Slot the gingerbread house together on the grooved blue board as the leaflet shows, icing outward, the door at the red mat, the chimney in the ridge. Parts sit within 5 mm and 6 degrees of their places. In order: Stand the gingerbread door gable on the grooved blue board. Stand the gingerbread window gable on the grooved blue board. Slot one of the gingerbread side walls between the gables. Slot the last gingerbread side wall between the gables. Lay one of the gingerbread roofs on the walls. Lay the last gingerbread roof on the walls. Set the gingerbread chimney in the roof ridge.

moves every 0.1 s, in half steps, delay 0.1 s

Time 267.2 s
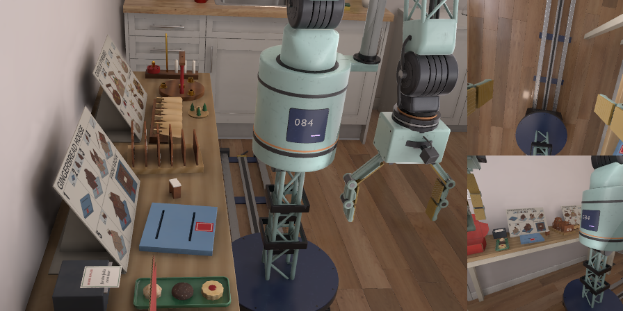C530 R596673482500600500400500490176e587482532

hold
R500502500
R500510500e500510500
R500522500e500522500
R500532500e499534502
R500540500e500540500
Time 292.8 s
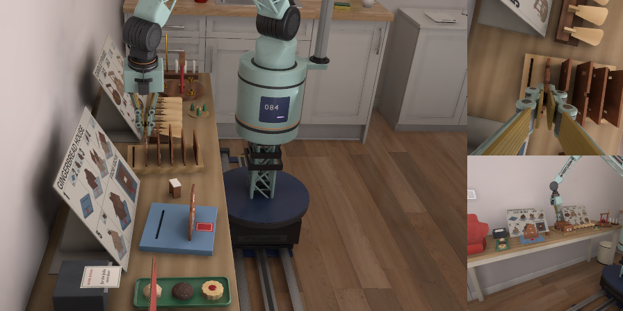C530 R439704632497598518599500515005e488538686

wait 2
R500494500
R500486500
R500474500
R500464500
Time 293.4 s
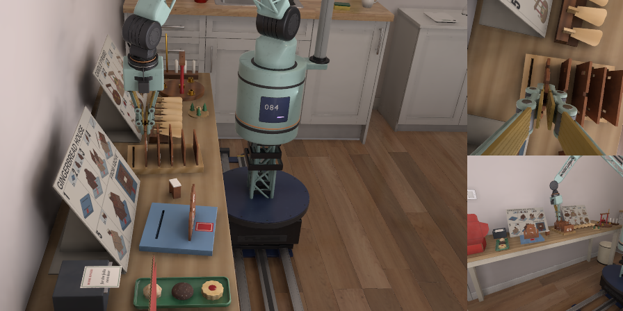C530 R439703632497598517599500515005e489537687

R502452492498498501500
R506444481495498503500
R512438458493494504500
R516440436490486505500
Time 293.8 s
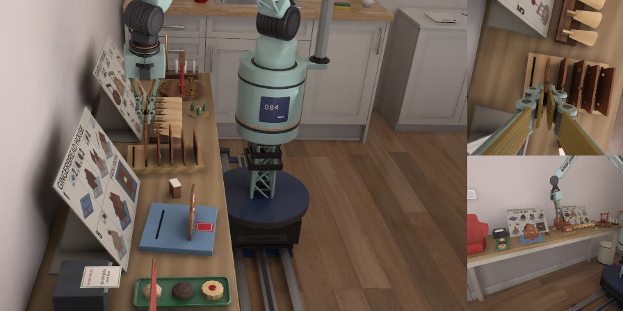C530 R440691629496599514599502517005e492531691

R521444421491464504500
R522450415490442499500
R522462415492430498500
R519472420492426498500
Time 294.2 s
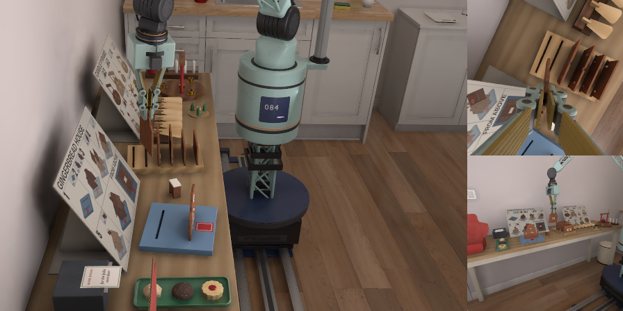C530 R444680614491599507591505541005e500528691

R518482424492426500500
R518488430492426500500
R517492432494424500500
R517498434496424501500
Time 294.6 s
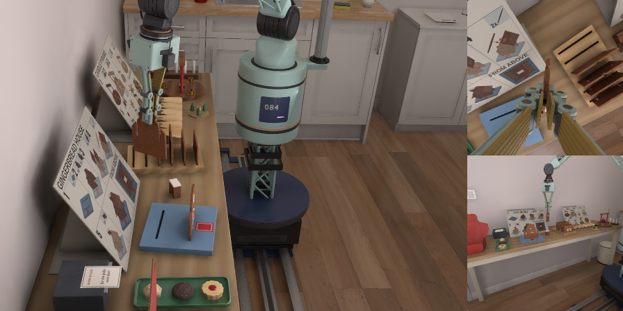C530 R448675595491600498548506587005e503530687

R516502436498426501500
R516506438497426503500
R516510438495426503500
R516514436495426503500
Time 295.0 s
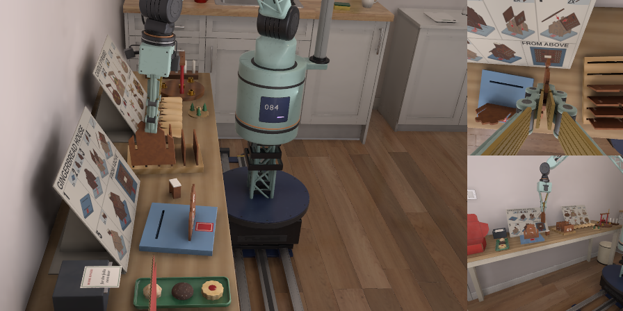C530 R452675581492599493493507600005e504534681

R516516438496426505500
R516524438496424505500
R516526438496424507500
R514532435494426507500
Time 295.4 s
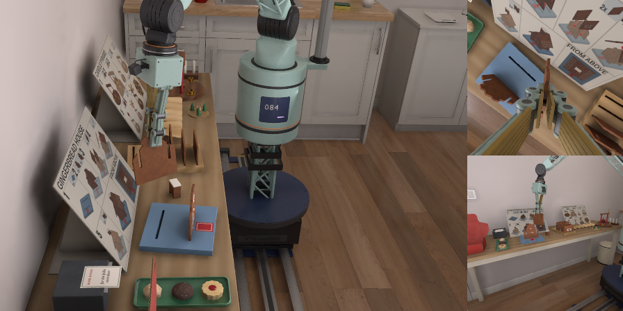C530 R455678569494599489446506584005e504541674

R516538436496426507500
R516546436496428507500
R516554438496432507500
R514556444494440507500
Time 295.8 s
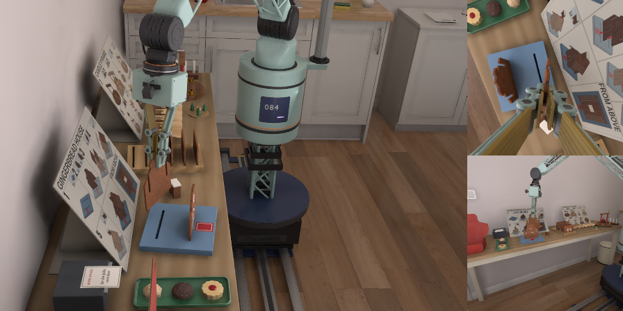C530 R459686555497599486409503541005e503551664

R510550459495456505500
R507540477497472503500
R502526492498486501500
R499514498498494499500
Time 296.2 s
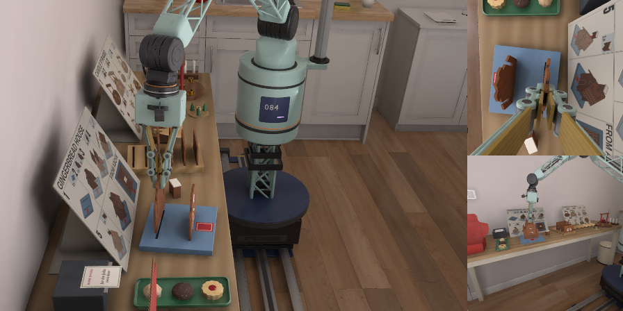C530 R461698545499599484400500506005e502561657

R498504501
R499502502
hold
hold
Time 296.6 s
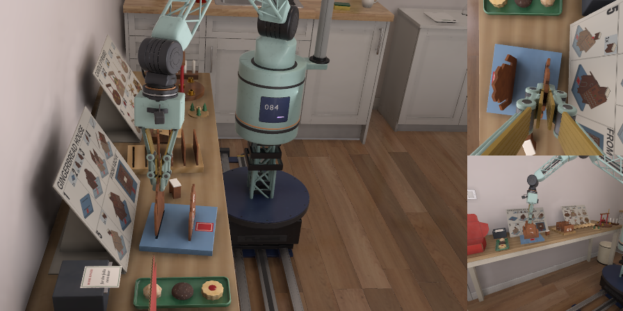C530 R461699545500599483400500504005e502562657

R502502501499500502500
R504504501
R503506503498498501500
R499506502
R498506499
